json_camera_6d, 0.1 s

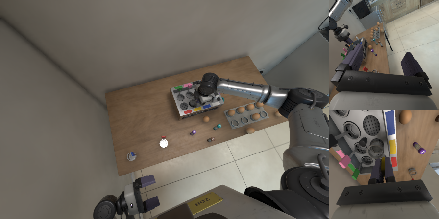R 201 -59 758, 0 34 94, 29 90 -33, 8. L -43 318 512, 94 -20 26, 15 96 23, 94. Base. Camera 901, 0 -34 -94
{"right": {"position": [0.201, -0.059, 0.758], "rotation": [0.957, -0.271, 0.099, 0.289, 0.900, -0.328], "gripper": 0.008}, "left": {"position": [-0.043, 0.318, 0.512], "rotation": [0.300, 0.175, -0.938, 0.146, 0.963, 0.227], "gripper": 0.094}, "base": [0.000, 0.000, 0.000]}

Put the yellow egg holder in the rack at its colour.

{"right": {"position": [0.200, -0.055, 0.769], "rotation": [0.958, -0.272, 0.095, 0.288, 0.899, -0.329], "gripper": 0.000}, "left": {"position": [-0.043, 0.318, 0.512], "rotation": [0.300, 0.175, -0.938, 0.146, 0.963, 0.227], "gripper": 0.094}, "base": [0.000, 0.000, 0.000]}
